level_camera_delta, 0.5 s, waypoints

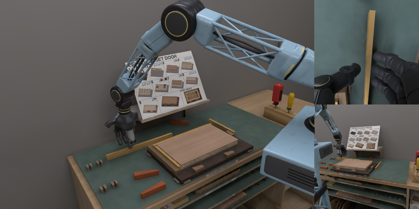R -177 675 1097, -2 100 10, -50 -9 86, 23, tips 0 -24 176, 30 22 178, 0 22 178, -30 22 178. Base. Camera 1610, -2 40 92, 100 5 0

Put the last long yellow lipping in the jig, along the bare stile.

R500540512501501500501t500500500i500500500m500500500r500500500 B500500500
